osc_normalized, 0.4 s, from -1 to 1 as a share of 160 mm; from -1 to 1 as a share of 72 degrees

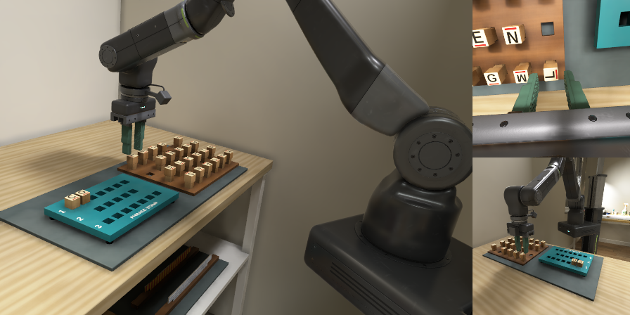R 614 314 72, 0 0 -100, -55 84 0, 33. Base. Camera -258 613 403, 77 -54 -34, -53 -84 13

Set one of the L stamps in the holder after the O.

[0.001, 0.002, -0.142, 0.000, 0.000, 0.000, 0.40, 0.000, 0.000, 0.000]
